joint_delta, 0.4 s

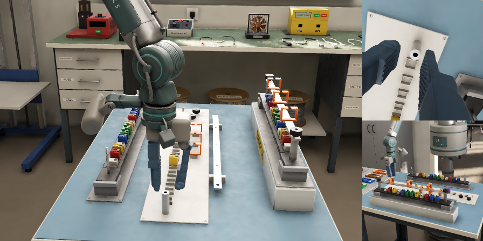R joints 9 74 73 0 33 -110, 663 -105 73, 0 0 -100, -98 -17 0, 30. Torso joints 478. Base. Camera 875 -800 504, -22 90 -38, 97 24 1

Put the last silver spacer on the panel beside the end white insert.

R499530477500494501500 B500500500
